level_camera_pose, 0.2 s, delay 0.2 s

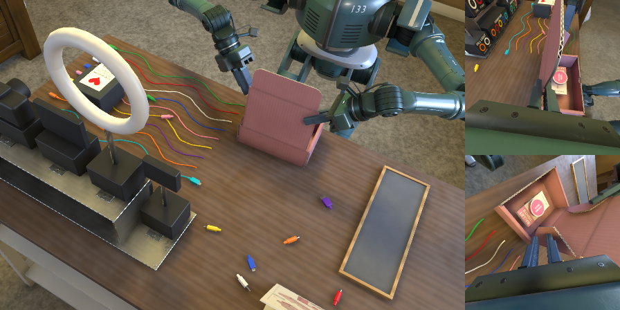R 97 848 891, 47 76 -45, 52 -65 -55, 16. L 252 828 770, -73 63 26, 45 15 88, 6. Base. Camera 1007, 5 79 61, 100 -6 0
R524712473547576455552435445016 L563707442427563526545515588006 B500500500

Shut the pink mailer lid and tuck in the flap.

R527719479547576455552435445016 L568712452416553504539556574000
